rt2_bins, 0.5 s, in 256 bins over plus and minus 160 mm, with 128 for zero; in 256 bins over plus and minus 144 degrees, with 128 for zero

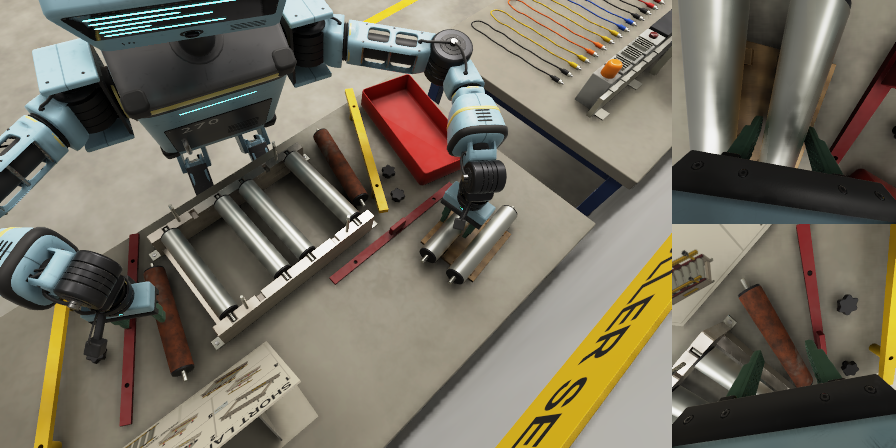R 501 -296 929, 0 -1 -100, -26 -97 1, 58. L 551 447 824, 1 0 -100, -93 -37 -1, 58. Base. Camera 854 -72 1716, -43 24 -87, 44 90 3

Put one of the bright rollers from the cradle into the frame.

0 128 128 128 128 128 128 121 128 128 138 128 128 128 170 128 128 128
